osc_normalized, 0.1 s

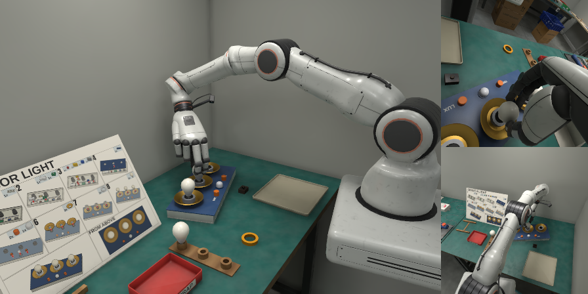R 653 -128 106, -2 -1 -100, -66 75 0, 32, tips 12 36 175, 34 91 178, 9 89 177, -15 61 79, -31 59 72. Base. Camera 152 774 594, 39 -84 -37, -91 -41 -1

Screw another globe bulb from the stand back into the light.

[0.000, 0.000, 0.000, 0.000, 0.003, -0.004, 0.50, -0.001, -0.010, 0.001, 0.001, 0.008, 0.001, 0.001, 0.010, 0.002, 0.000, 0.000, 0.000, 0.000, 0.000, 0.000, 0.000, -0.001, -0.002]
